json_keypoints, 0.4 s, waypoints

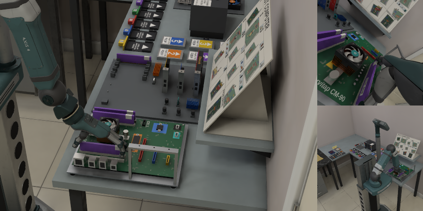R 43 472 36, -2 1 -100, 3 100 1, 96, tips 16 -27 115, 22 131 108, 4 117 118. Base. Camera 1106 808 1040, -79 -12 -60, -17 99 2
{"arm": {"points": [46.0, 470.5, 156.4, 41.2, 414.3, 35.7, 45.0, 530.2, 37.3], "thumb": [15.8, -27.2, 114.7], "index": [22.5, 131.3, 107.9], "middle": [4.2, 116.7, 118.0]}, "base": [0.0, 0.0, 0.000]}

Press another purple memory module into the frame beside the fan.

{"arm": {"points": [46.8, 476.2, 158.4, 42.1, 420.8, 37.3, 45.9, 536.7, 39.6], "thumb": [14.8, -33.6, 109.3], "index": [21.4, 135.5, 102.8], "middle": [4.2, 126.2, 111.5]}, "base": [0.1, 0.0, 0.000]}
